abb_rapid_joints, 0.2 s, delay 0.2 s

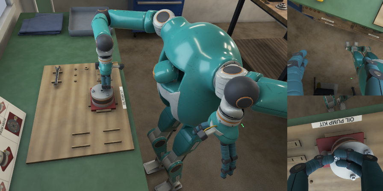R joints 73 62 -54 127 86 -97 9, 363 -171 87, 0 0 -100, 34 94 0, 1, tips 0 -10 129, 12 6 130, -12 8 130. L joints 95 128 -61 134 -57 96 -59, 233 399 265, 1 0 -100, 0 -100 0, 126, tips 0 75 145, 12 -74 147, -12 -74 147. Torso joints 471. Base. Camera 602 619 822, -36 -62 -69, -90 43 7
T_ROB_R: MoveAbsJ [72.8,61.9,-54.4,126.9,85.9,-96.7,8.6], vmax, fine, tool0;
T_ROB_R: g_MoveTo 0.7;
T_ROB_R: Set_thumb [0.0,-10.5,128.6];
T_ROB_R: Set_index [11.5,6.5,130.0];
T_ROB_R: Set_middle [-11.5,8.2,130.4];
T_ROB_L: MoveAbsJ [94.8,128.4,-60.9,133.5,-57.4,96.3,-58.6], vmax, fine, tool0;
T_ROB_L: g_MoveTo 126.1;
T_ROB_L: Set_thumb [0.0,75.1,145.4];
T_ROB_L: Set_index [11.5,-74.0,146.5];
T_ROB_L: Set_middle [-11.5,-74.0,146.5];
Set_torso [471.2];
Set_base [0.0,0.0,0.0];

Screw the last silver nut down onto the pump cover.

T_ROB_R: MoveAbsJ [71.5,61.1,-52.8,127.2,85.3,-98.0,59.3], vmax, fine, tool0;
T_ROB_R: g_MoveTo 0.0;
T_ROB_R: Set_thumb [0.0,-5.9,125.8];
T_ROB_R: Set_index [11.5,3.3,128.3];
T_ROB_R: Set_middle [-11.5,3.0,127.7];
Set_base [-0.1,-0.1,0.0];
